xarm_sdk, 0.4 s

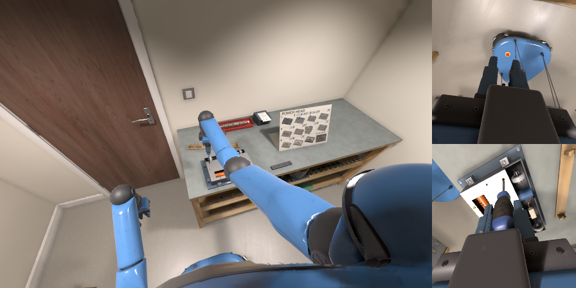R 684 -140 1055, 0 -1 -100, 96 -27 0, 30. L 414 235 1005, 0 0 -100, 0 -100 0, 22. Base. Head -16 49. Camera 104 -21 1767, 63 -18 -76, -28 -96 0
right.set_servo_cartesian([683.8, -139.5, 1055.1, 179.8, 0.6, 74.3])
right.set_gripper_position(269)
left.set_servo_cartesian([414.1, 234.6, 1005.0, -179.9, -0.2, -0.1])
left.set_gripper_position(198)
base.move(0.0, 0.0, 0.0)
head.move(-16.0, 49.1)

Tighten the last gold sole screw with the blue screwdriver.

right.set_servo_cartesian([684.1, -140.4, 1053.6, 179.7, 0.6, 27.9])
right.set_gripper_position(1)
left.set_servo_cartesian([414.7, 234.7, 1004.7, -179.9, -0.2, -0.1])
base.move(0.0, 0.1, 0.0)
